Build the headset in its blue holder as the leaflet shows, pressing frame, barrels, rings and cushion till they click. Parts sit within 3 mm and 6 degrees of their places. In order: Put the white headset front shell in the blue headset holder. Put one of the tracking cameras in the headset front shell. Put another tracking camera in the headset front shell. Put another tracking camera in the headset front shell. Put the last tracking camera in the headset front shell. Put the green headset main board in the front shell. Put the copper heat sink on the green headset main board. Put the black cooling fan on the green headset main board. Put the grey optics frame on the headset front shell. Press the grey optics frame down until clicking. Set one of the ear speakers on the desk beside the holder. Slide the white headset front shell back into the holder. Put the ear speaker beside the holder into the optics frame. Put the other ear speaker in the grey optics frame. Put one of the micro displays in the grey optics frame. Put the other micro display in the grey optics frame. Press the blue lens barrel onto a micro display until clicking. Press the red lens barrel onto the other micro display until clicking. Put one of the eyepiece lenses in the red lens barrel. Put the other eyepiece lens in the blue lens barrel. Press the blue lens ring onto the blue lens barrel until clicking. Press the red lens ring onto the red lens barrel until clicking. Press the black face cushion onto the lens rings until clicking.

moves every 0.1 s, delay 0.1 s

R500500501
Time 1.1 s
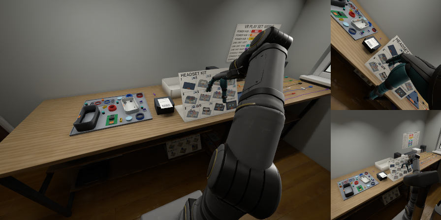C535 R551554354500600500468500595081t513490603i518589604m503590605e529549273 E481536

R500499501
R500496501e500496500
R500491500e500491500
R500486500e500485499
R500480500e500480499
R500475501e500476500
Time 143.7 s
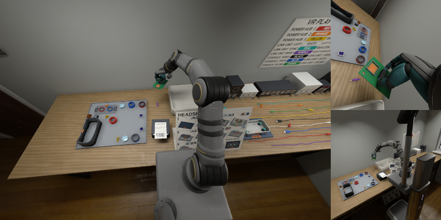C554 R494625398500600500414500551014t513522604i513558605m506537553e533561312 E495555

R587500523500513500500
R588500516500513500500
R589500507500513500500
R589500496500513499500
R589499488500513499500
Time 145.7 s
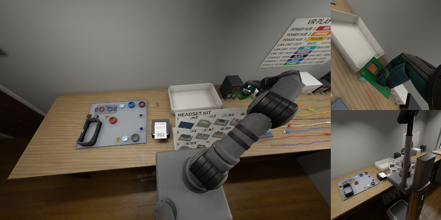C554 R623627369500600500470500595014t513521605i513558605m506538552e574565297 E495555

R564506439500513499500
R561516442500512499500
R554526448499511500500
R538524464
R521516480
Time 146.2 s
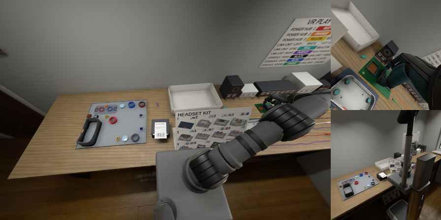C554 R647631346500600500487500599014t513521605i513558605m506538552e583570289 E495555

R508506492500502499500
hold
hold
hold
R500528499
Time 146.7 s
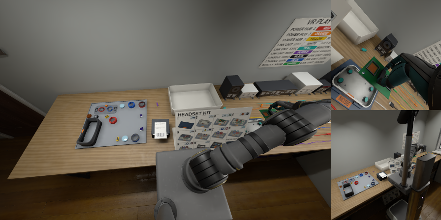C554 R652635341500600500491500600014t513521605i513558605m506538552e586573288 E495555

R500556498e509518505
R500579498
R500584499
R500573499
R499558499
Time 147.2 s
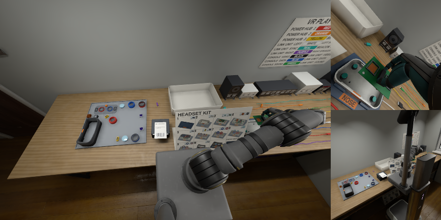C554 R653654340500600500491500600014t513521605i513558605m506538552e589580289 E495555

R499538500
R499523500
hold
R499505501
hold
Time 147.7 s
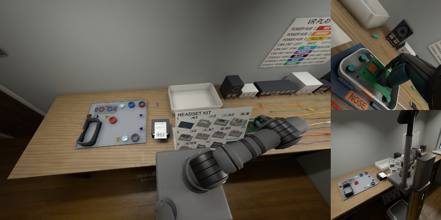C554 R652670340500600500491500600014t513521605i513558605m506538552e593588289 E495555

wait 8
R499500500
hold
hold
hold
R499501501500499500500
R499502500500498500500
R499504500
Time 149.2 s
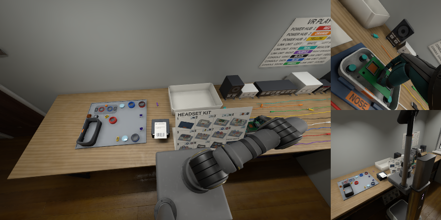C554 R652671340500600500491500600014t513521605i513558605m506538552e593588289 E495555

R500506500
R500507500
R500507500
R500506500
R499506500
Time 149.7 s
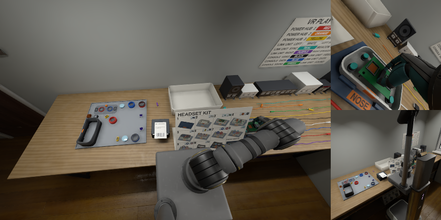C554 R652673340500600500489500599014t513521605i513558605m506538552e593590289 E495555

R499506500
R499506500
R500506501
R500506501
R500506501
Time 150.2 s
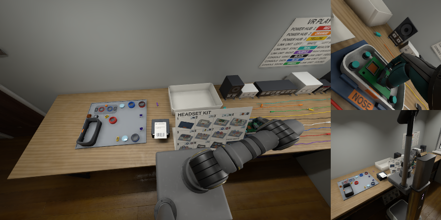C554 R652676340500600500489500599014t513521605i513558605m506538552e594592289 E495555

R500505500
R500505500
R499504500
R499504500
R499504501
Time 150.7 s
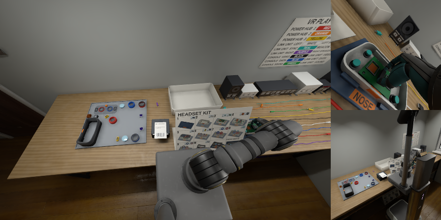C554 R652678340500600500489500599014t513521605i513558605m506538552e594593290 E495555

R499504501
R499504501
R500503500
hold
hold
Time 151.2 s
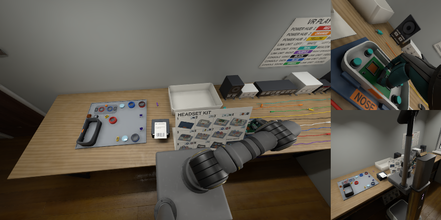C554 R652679340500600500489500599014t513521605i513558605m506538552e594594290 E495555

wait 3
Rt500508498i501491498
R499500500t499500500i500499500
Rt500499500i500501500
R499499500t500499500i500502500
R500498501t500498500i500502500
R500496501t500497500i500502500
R500493501t500496500i500503500
R499489500i500501500m500499503
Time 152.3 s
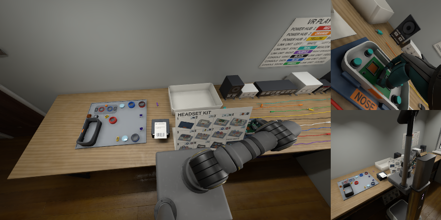C554 R652679340500600500489500599019t513518605i513562605m506538552e594594290 E495555

R499479500m500498506
R500471500m500499507
R500475500m500500505
Rm500500504
R499493501
